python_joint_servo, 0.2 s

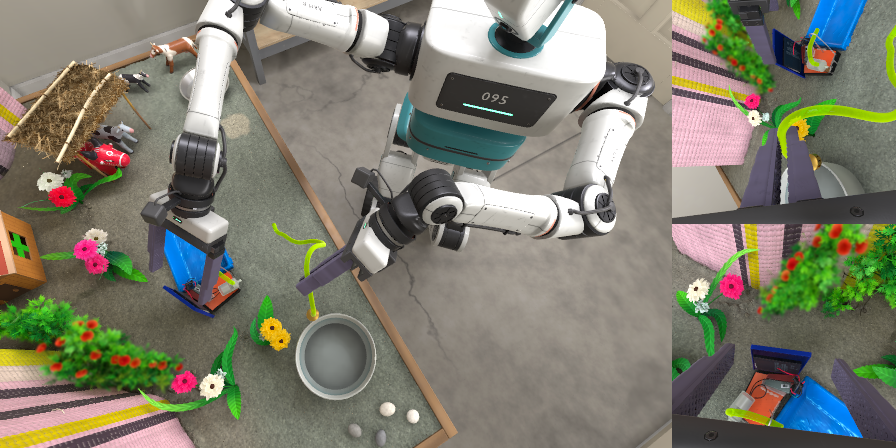R joints -37 126 28 84 -83 45 37, 634 -489 143, 62 -16 -77, -26 -97 -2, 110. L joints 90 -11 -65 64 -122 65 -33, 586 -248 205, 52 -59 -62, -75 4 -66, 7. Torso joints 221. Camera 692 -171 782, -36 -10 -93, -27 96 1
right.servo_j([-0.649, 2.194, 0.489, 1.463, -1.447, 0.780, 0.653])
right.gripper.move(0.110)
left.servo_j([1.568, -0.186, -1.131, 1.123, -2.131, 1.126, -0.584])
left.gripper.move(0.007)
torso.move(0.221)

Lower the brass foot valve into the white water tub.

right.servo_j([-0.648, 2.194, 0.489, 1.462, -1.447, 0.781, 0.652])
left.servo_j([1.551, -0.112, -1.092, 1.097, -2.033, 1.094, -0.767])
left.gripper.move(0.000)
